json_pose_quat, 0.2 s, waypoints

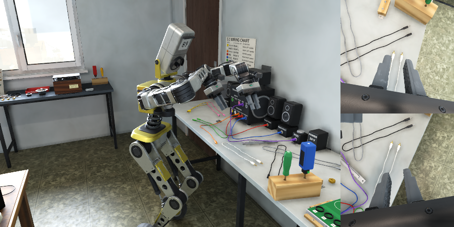R 402 -58 279, 57 -6 -82, -10 -99 0, 23. L 546 -6 281, 46 -34 -82, -59 -81 0, 23. Base. Camera 806 -1304 698, -47 82 -33, 87 49 -4
{"right": {"position": [0.402, -0.058, 0.279], "rotation": [0.016, 0.953, -0.050, 0.299], "gripper": 0.023}, "left": {"position": [0.546, -0.006, 0.281], "rotation": [0.092, 0.908, -0.294, 0.285], "gripper": 0.023}, "base": [0.000, 0.000, 0.000]}

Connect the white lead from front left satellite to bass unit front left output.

{"right": {"position": [0.402, -0.058, 0.276]}, "left": {"position": [0.546, -0.006, 0.278]}}
